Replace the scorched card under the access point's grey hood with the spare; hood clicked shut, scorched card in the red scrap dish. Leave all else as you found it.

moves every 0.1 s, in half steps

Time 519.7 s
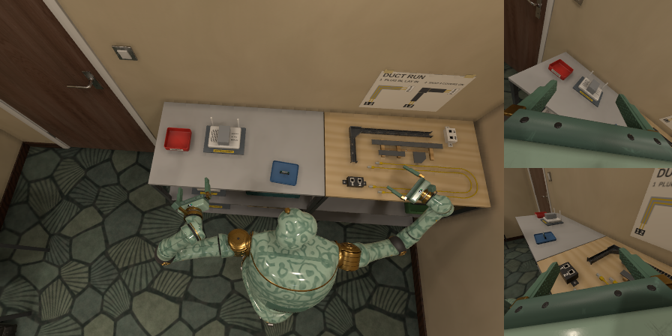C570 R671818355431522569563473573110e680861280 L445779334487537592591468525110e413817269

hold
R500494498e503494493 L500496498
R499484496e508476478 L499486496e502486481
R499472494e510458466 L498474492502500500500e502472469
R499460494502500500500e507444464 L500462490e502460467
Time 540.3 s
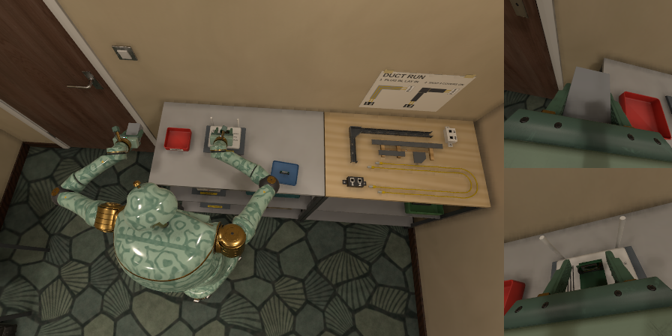C570 R470844430507556582600499493064e524809341 L357829421506557582600500493059e299808330

hold
hold
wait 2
R500500498500502500460
R500500498500502500460
R500498500500500500460
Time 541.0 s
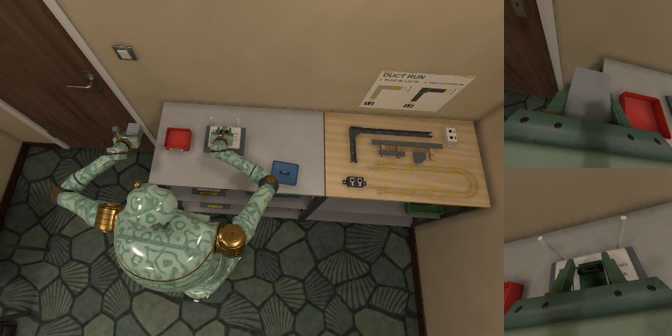C570 R469845430507556582600499492049e523809341 L357829421506557582600500493059e299808330

R500498500500500500490
R500498500502500500490
R500500500502500500490
hold
hold
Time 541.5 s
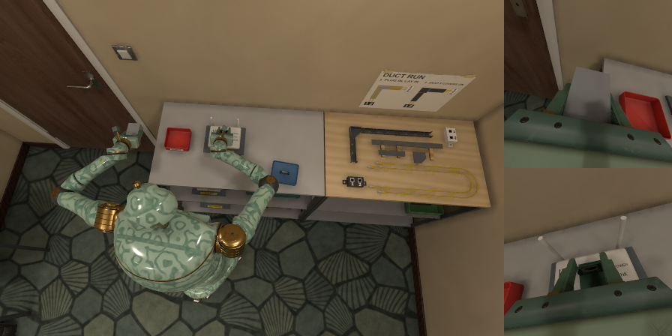C570 R469845430507556583600499492043e523809341 L357829421506557582600500493059e299808330

hold
hold
R500478500
R498456500
R491432498498498500500
R479426496496496501500
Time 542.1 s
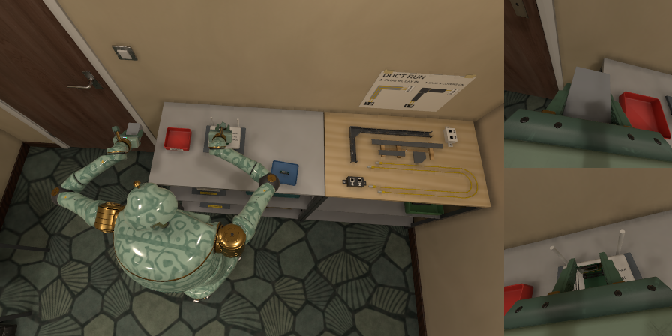C570 R468834430507556582600499493043e524806342 L357829421506557582600500493059e299808330

R444450493494490499500
R408486489491484498500
R389508487489480498500
R389514487488480500500
R389516485488480500500
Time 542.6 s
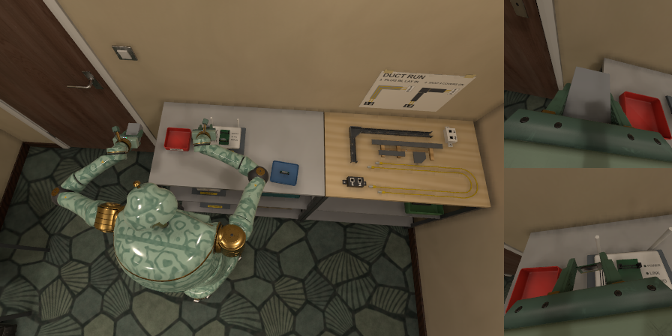C570 R447832428497563578600498506043e511802350 L357829421506557582600500493059e299808330

R389516485488480500500
R389516485490480500500
R389514485490480500500
R391514486490480500500
R397514485488480500500
